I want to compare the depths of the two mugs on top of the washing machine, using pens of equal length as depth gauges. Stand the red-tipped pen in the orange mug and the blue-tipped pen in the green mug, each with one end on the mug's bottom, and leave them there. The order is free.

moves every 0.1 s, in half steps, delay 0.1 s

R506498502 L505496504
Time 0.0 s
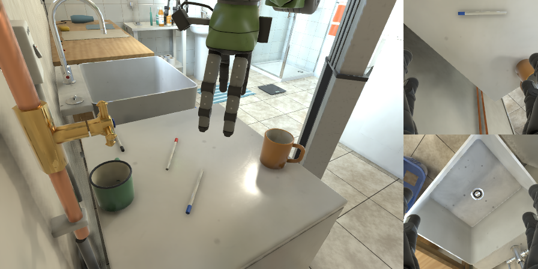C534 R475531534500600500474500404126t518426647i518574647m482574647r482426647e550484549 L513544339500600500526500596126t518574647i518426647m482426647r482574647e555502401

hold
L505498504
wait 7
R503502503 L505500504
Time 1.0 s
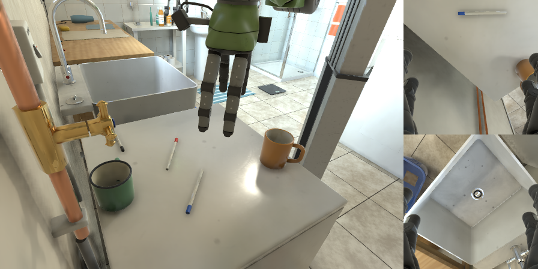C534 R475531534500600500474500404126t518426647i518574647m482574647r482426647e550484549 L513544339500600500526500596126t518574647i518426647m482426647r482574647e555502401

R503510503e497510497 L505508504e498510499
R504522501e497522497 L505520504e498522499
R504534501e497534497 L505532504e498534499
R504542501e497542497 L503540503e500540500
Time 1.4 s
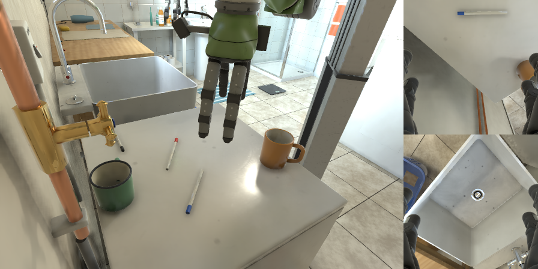C534 R475535534500600500473500404126t518426647i518574647m482574647r482426647e550486549 L513548339500600500526500596126t518574647i518426647m482426647r482574647e555505401

R506552502e498552499 L505552504e499548502
R506556502e498554499 L505556504e499550502
R503554503e498552499 L505552504e499548502
R503546503e497546497 L505544504e500544500
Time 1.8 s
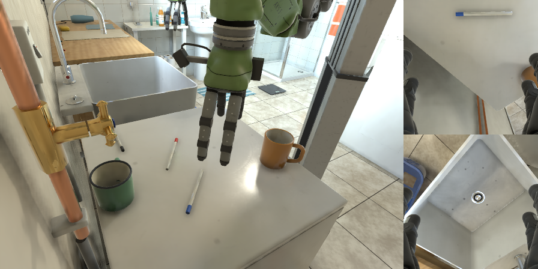C534 R475547534500600500473500404126t518426647i518574647m482574647r482426647e550497549 L513559339500600500526500596126t518574647i518426647m482426647r482574647e555515401

R504540501e497542497 L505540504e500540500
R504536501e498538499 L505536504e498538499
R506540502e498540499 L505538504e498540499
R506542502e498542499 L503540503e498540499
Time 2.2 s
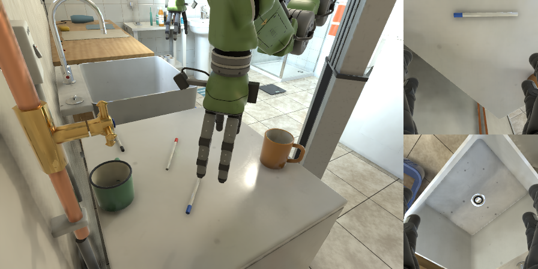C534 R475556534500600500474500404126t518426647i518574647m482574647r482426647e550506549 L513568339500600500526500596126t518574647i518426647m482426647r482574647e555524401

R504544501e497544497 L503544503e497542500
R504546501e497546497 L503544505e499544502
R503540503e497540497 L505538504e499540502
R503538503e497538497 L503534503e498536499
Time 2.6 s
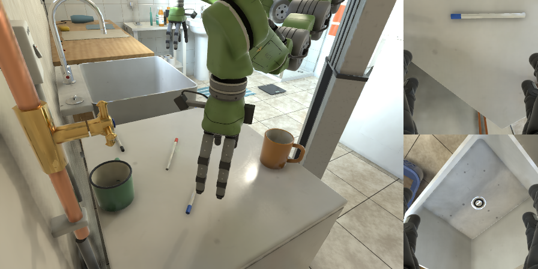C534 R475566534500600500474500404126t518426647i518574647m482574647r482426647e550516549 L513578339500600500526500596126t518574647i518426647m482426647r482574647e555534401

R503540503e498540499 L505538504e498538499
R504538501e498540499 L505538504e500538500
R504536501e498538499 L505536504e500536500
R504532501e498534499 L503532503e498534499
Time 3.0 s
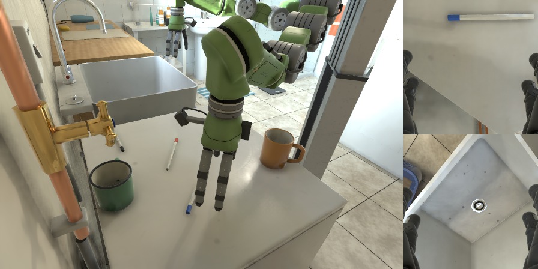C534 R475574534500600500473500404126t518426647i518574647m482574647r482426647e550525549 L513586339500600500526500596126t518574647i518426647m482426647r482574647e555543401

R504524501e497528497 L503522503e497530497
R503512503 L505510504
L505500504
R505498504
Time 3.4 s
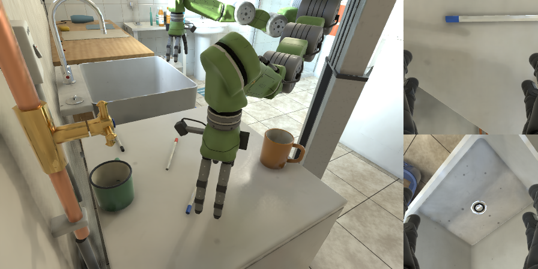C534 R475578534500600500474500404126t518426647i518574647m482574647r482426647e550531549 L513591339500600500526500596126t518574647i518426647m482426647r482574647e555549401

R506500502
hold
Lt500499500i500501500m500501500r500499500
L500498503500506500500t500494500i500506500m500506500r500494500
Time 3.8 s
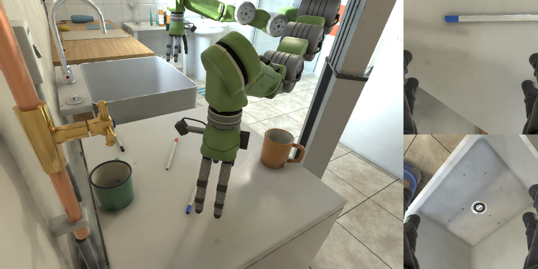C534 R475578534500600500474500404126t518426647i518574647m482574647r482426647e550530549 L513591339500600500526500596126t518574647i518426647m482426647r482574647e555549401

L497498503500518500500t500488500i500512500m500512500r500488500
L497498503500530500500t500489500i500512500m500512500r500488500
L497498503502540501500t500491500i500511500m500511500r500489500
L496496505502550501500t500494500i500511500m500511500r500489500
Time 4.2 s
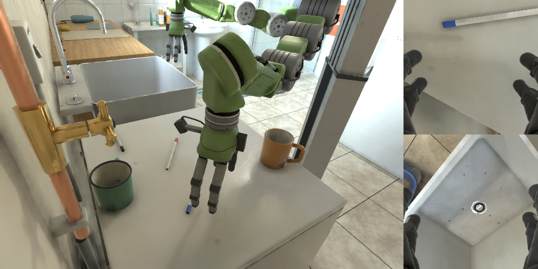C534 R475578534500600500474500404126t518426647i518574647m482574647r482426647e550530549 L512591339500600501541499591108t518562647i518438647m482438647r482562647e554548401

L496498505502556501500t500495500i500511500m500511500r500489500
L496498505502562501500t500495500i500511500m500511500r500489500
L497498503502564501500t500493500i500511498m500511498r500489498
L497498503501564498500t500492500i500511494m500511494r500489494
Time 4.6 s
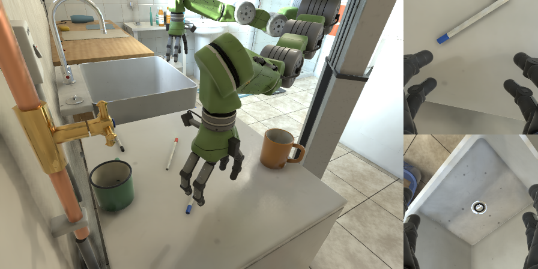C534 R475578534500600500474500404126t518426647i518574647m482574647r482426647e550530549 L510591339500600502575499566089t518555647i518451647m482451647r482549647e554545400

L496498505501564498500t500492500i500512489m500512489r500488489
L496498505503566500500t500491498i500513486m500513486r500487486
L496498505502566501500t500491494i500511489m500511489r500489489
L496498505500564500500t500491491i500510494m500510494r500490494
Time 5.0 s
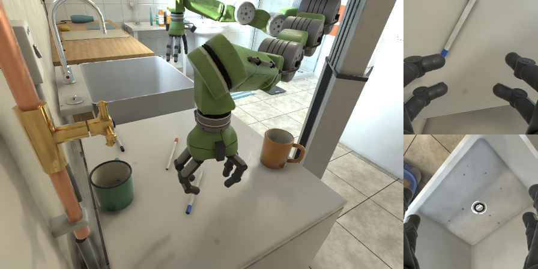C534 R475578534500600500474500404126t518426647i518574647m482574647r482426647e550530549 L509591339502600503597497524061t518544646i518467634m482467634r482533634e552541400

L498500506501564498500t500491488i500509498m500509498r500491498
L497498503501564498500t500489489i500506500m500506500r500494500
L497498503501564498500t500490493i500505500m500505500r500495500
L499500504500564497500t500492497i500504500m500504500r500496500
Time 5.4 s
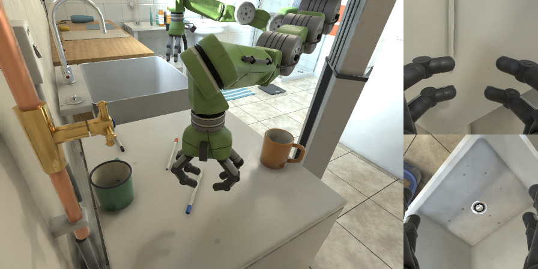C534 R475578534500600500474500404126t518426647i518574647m482574647r482426647e550530549 L507592339504600503597497477039t518531633i518477631m482477631r482523631e551537400

L498498506498566499500t500492499
L498500506500566500500
L496500505501564498500t500495500
L498500506500564497500t500501499i500502499m500502499r500498499
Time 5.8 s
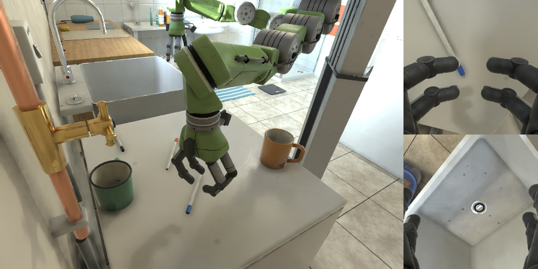C534 R475578534500600500474500404126t518426647i518574647m482574647r482426647e550530549 L506592339506600500576496435027t518522631i518480631m482480631r482520631e549536401

L498498506498564499500t500499499i500505498m500505498r500495498
L498500506498564499500t500498500i500499500m500499500r500501500
L499500504498566499500i500499501m500499501r500501501
L498500506498566499500
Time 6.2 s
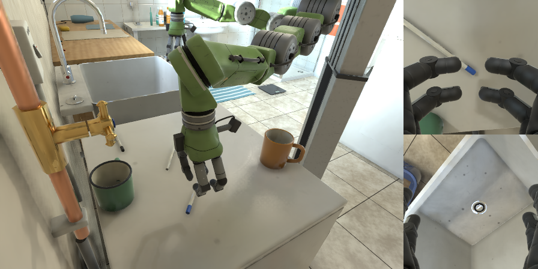C534 R475578534500600500474500404126t518426647i518574647m482574647r482426647e550530549 L505592339507600497538494408023t518521630i518482630m482482630r482518630e548537402

L498500506498564499500
L496500505497564497500
L499502504497564497500
L499502504498566499500
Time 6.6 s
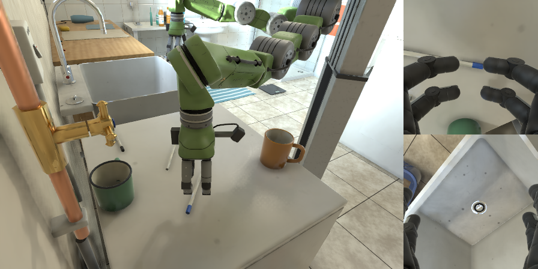C534 R475578534500600500474500404126t518426647i518574647m482574647r482426647e550530549 L503593340506600492491493401023t518520631i518481631m482481631r482519631e548541404

L499502504498566499500
L497502503497564500500
L497502503497564500500
L497502503497564500500
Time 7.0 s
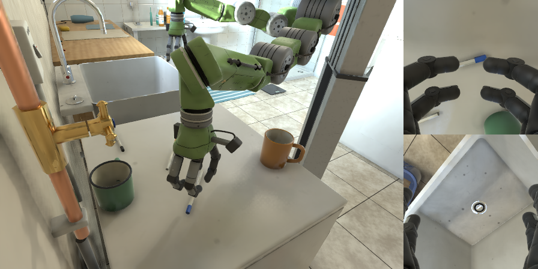C534 R475578534500600500474500404126t518426647i518574647m482574647r482426647e550530549 L502594340502599489446492416023t518520631i518481631m482481631r482519631e549545406

L497502503497564500500
L497504503497566500500
L497504503497566500500
L497504503499564502500
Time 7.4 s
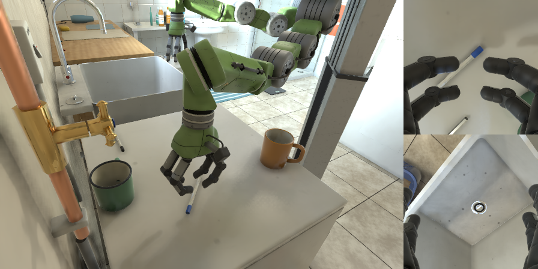C534 R475578534500600500474500404126t518426647i518574647m482574647r482426647e550530549 L500595340496599487414491451023t518520631i518481631m482481631r482519631e550548407

L497504503499564502500
L497506503499564502500
L497508503499562502500
L497510503499554502500
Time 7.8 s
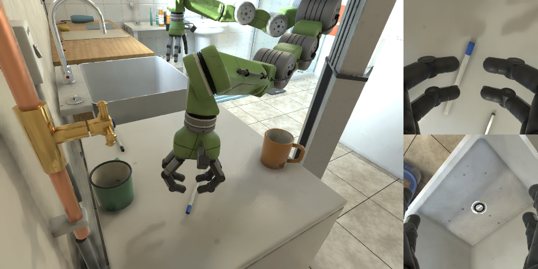C534 R475578534500600500474500404126t518426647i518574647m482574647r482426647e550530549 L499597340490599490401490495023t518520631i518481631m482481631r482519631e552549407

L496514502499544502500
L499520502499530502500
L500524503
L503520503
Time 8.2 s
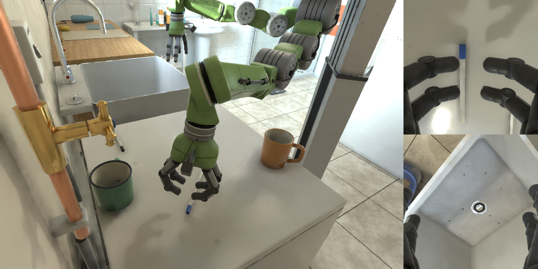C534 R475578534500600500474500404126t518426647i518574647m482574647r482426647e550530549 L498601340487599492403489523023t518520631i518481631m482481631r482519631e552549406

L502508501
hold
hold
hold
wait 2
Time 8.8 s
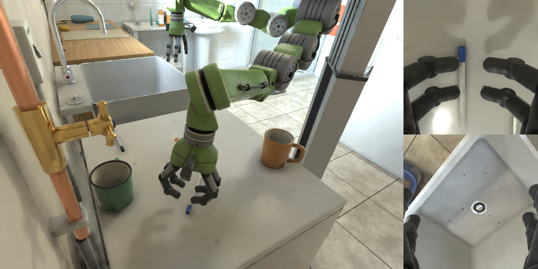C534 R475578534500600500474500404126t518426647i518574647m482574647r482426647e550530549 L497603340487599492403489523023t518520631i518481631m482481631r482519631e553550406

L506496505
L506494505
hold
hold
hold
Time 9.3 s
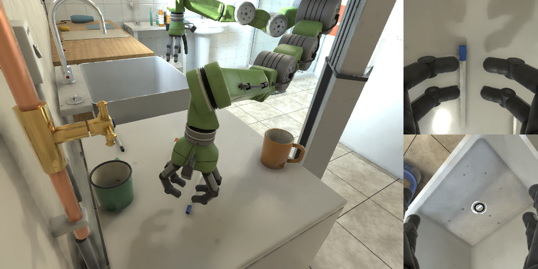C534 R475578534500600500474500404126t518426647i518574647m482574647r482426647e550530549 L498603340487599492403489523023t518520631i518481631m482481631r482519631e553551406

L503514503500502500500
L502528501
L503532500
L502524501
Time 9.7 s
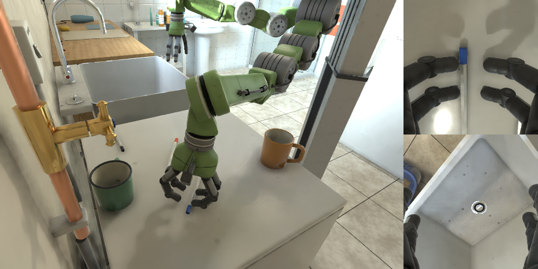C534 R475578534500600500474500404126t518426647i518574647m482574647r482426647e550530549 L498607340487599493403489524023t518520631i518481631m482481631r482519631e553551406

L503518503
L503510503
hold
hold
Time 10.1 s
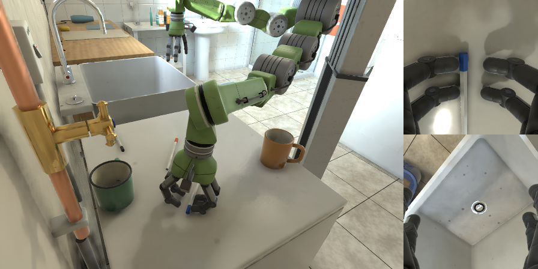C534 R475578534500600500474500404126t518426647i518574647m482574647r482426647e550530549 L498611340487599492403489524023t518520631i518481631m482481631r482519631e553553406

hold
L503500503
L503504503
L503508503
L503512503
L503514503m500499501
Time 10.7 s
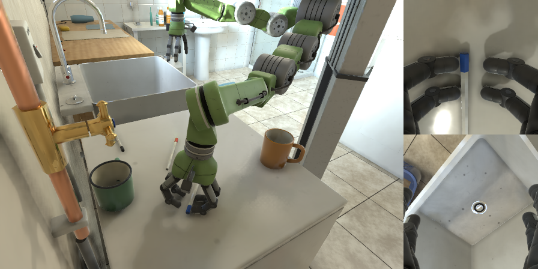C534 R475578535500600500474500404126t518426647i518574647m482574647r482426647e550530549 L498611340487599492403489524023t518520631i518481631m482481629r482519631e553553406

L502498501m500498502
L500496503m500497503
hold
Lm500498502
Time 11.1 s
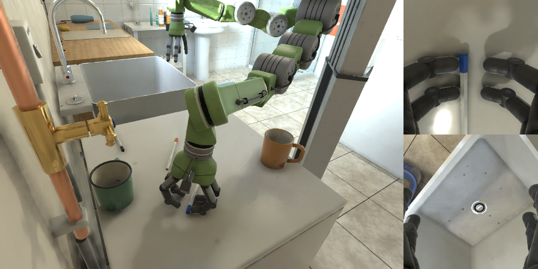C534 R475578534500600500474500404126t518426647i518574647m482574647r482426647e549530548 L497611340487599492403489524023t518520631i518481631m482480630r482519631e553552406

hold
hold
hold
hold
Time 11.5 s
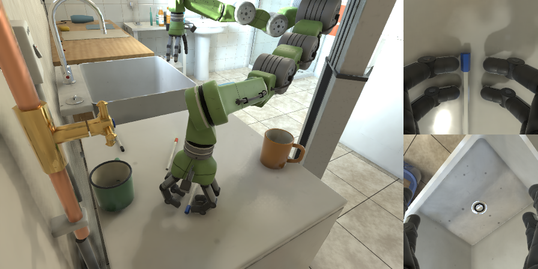C534 R475578534500600500473500404126t518426647i518574647m482574647r482426647e550530549 L498611340487599492403489524023t518520631i518481631m482480631r482519631e553552406

L505506504t500495500i500505500m500504501r500495500
L505510504m500505501
Lt500495500i500505500m500505501r500495500
Lt500497500i500506500m500504501r500494500
Lt500497500i500505500m500504501r500495500
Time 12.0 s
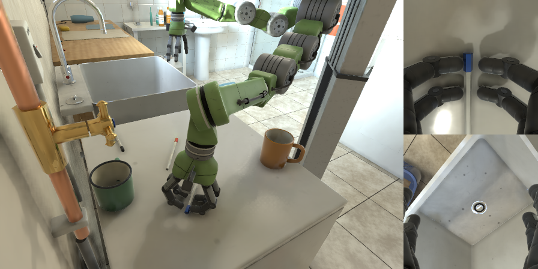C534 R475578534500600500474500404126t518426647i518574647m482574647r482426647e549530548 L498611340487599492403489524013t518514631i518485631m482485630r482515631e553553406

Lt500497500i500506500m500504501r500494500
Lt500497500i500506500r500494500
Lt500496500i500506500m500503502r500495500
Lt500499500i500501500m500498502r500500499
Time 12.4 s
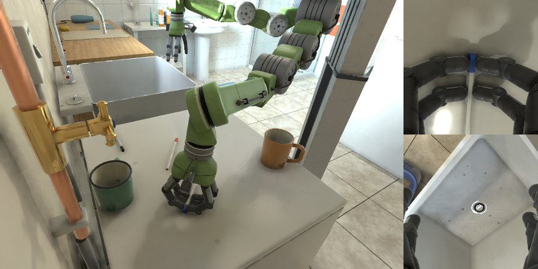C534 R475578534500600500474500404126t518426647i518574647m482574647r482426647e549530548 L498611340487599492403489524005t518511631i518491632m482489629r482509631e553553406

Lt500499498i500504496m500502499r500496497
Lt500497497i500507495m500504498r500494496
Li500506496r500494497
L502504504i500507496
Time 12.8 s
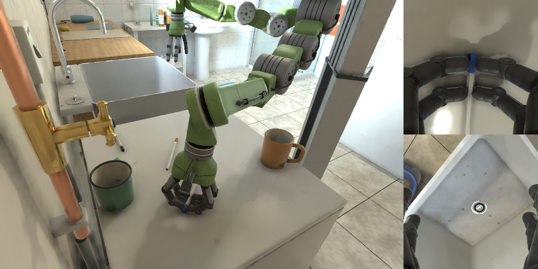C534 R475578534500600500474500404126t518426647i518574647m482574647r482426647e549530548 L498611340487599492404489524005t518511631i518491631m482489628r482509630e553553406

L502496504t500496498m500505499r500494497
L502484504t500496497i500508495r500493496
L502464501t500495497i500509495m500506498r500492496
L499446502497500500500i500510494m500507497
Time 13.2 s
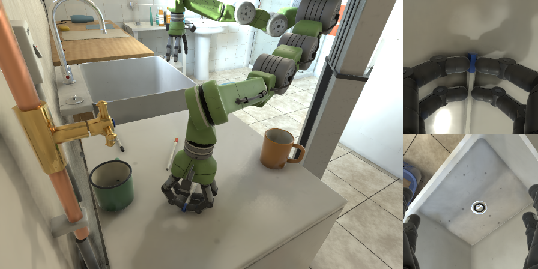C534 R475578534500600500474500404126t518426647i518574647m482574647r482426647e549530549 L497610340487599492403489524004t518511630i518491631m482490629r482509630e553553406

L495430503490502502500
L486422504482506503500
L475420505475508505500t500495497i500511493r500491495
L465422504469510505500
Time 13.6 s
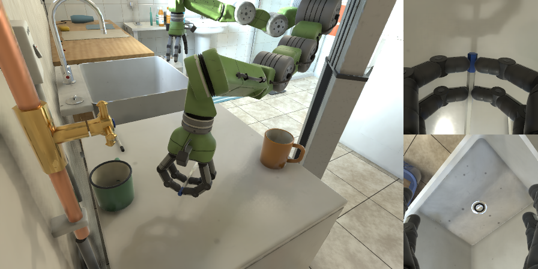C534 R475578534500600500474500404126t518426647i518574647m482574647r482426647e550530549 L495595340485597484404490527004t518511630i518491631m482490629r482509631e552552408

L459430501467512508500
L456436502465512510500
L456444502467512511500
L455448500467512511500
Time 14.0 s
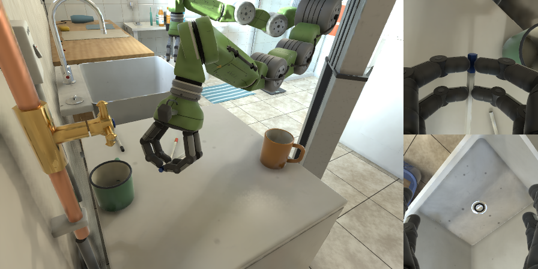C534 R475578534500600500474500404126t518426647i518574647m482574647r482426647e550530549 L485581340477590462408491537004t518511630i518491631m482490629r482509631e550554414

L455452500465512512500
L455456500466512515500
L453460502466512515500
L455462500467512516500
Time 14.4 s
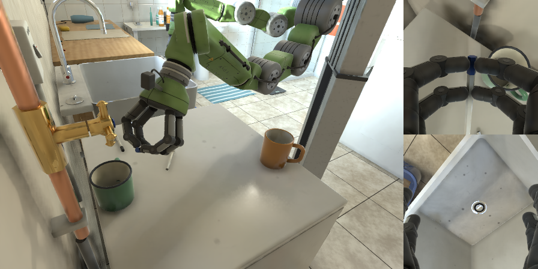C534 R475578534500600500474500404126t518426647i518574647m482574647r482426647e550530549 L475571339465576445412493547004t518511629i518491631m482490629r482509631e548558419

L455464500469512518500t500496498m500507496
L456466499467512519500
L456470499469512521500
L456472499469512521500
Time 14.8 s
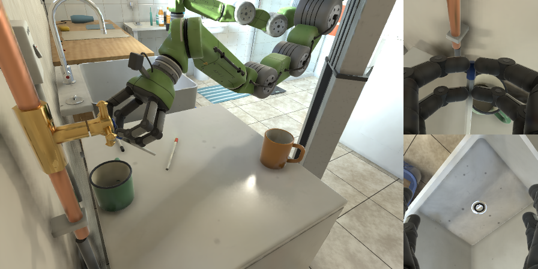C534 R475578534500600500474500404126t518426647i518574647m482574647r482426647e550530548 L464564338451556434417494556000t518510629i518494630m482490629r482508631e547564423

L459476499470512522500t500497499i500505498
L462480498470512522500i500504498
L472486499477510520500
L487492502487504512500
